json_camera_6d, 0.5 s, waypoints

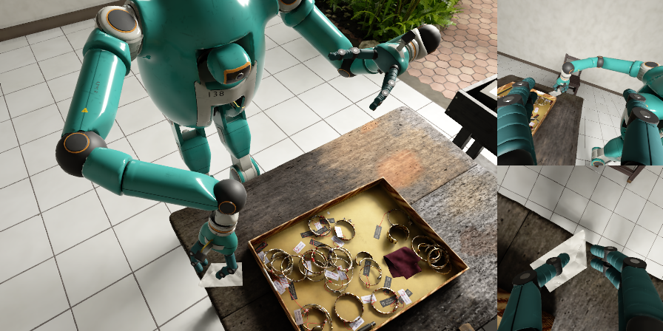R -91 248 798, -22 79 57, -88 -41 24, 31, tips 0 -24 145, 12 24 147, -12 24 147. L 243 -197 751, -82 49 -30, -56 -78 28, 126, tips 0 75 145, 12 -74 147, -12 -74 147. Camera 1603, 0 -62 -78
{"right": {"position": [-0.091, 0.248, 0.798], "rotation": [-0.424, 0.448, -0.788, -0.879, -0.413, 0.238], "gripper": 0.031, "thumb": [0.000, -0.024, 0.145], "index": [0.012, 0.024, 0.147], "middle": [-0.012, 0.024, 0.147]}, "left": {"position": [0.243, -0.197, 0.751], "rotation": [0.099, -0.397, -0.913, -0.562, -0.779, 0.277], "gripper": 0.126, "thumb": [0.000, 0.075, 0.145], "index": [0.012, -0.074, 0.147], "middle": [-0.012, -0.074, 0.147]}}

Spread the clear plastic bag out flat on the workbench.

{"right": {"position": [-0.092, 0.249, 0.800], "rotation": [-0.424, 0.447, -0.788, -0.879, -0.412, 0.239], "gripper": 0.028, "thumb": [0.000, -0.021, 0.145], "index": [0.012, 0.021, 0.146], "middle": [-0.012, 0.021, 0.146]}, "left": {"position": [0.243, -0.197, 0.751], "rotation": [0.099, -0.397, -0.912, -0.562, -0.779, 0.278], "gripper": 0.126, "thumb": [0.000, 0.075, 0.145], "index": [0.012, -0.074, 0.147], "middle": [-0.012, -0.074, 0.147]}}
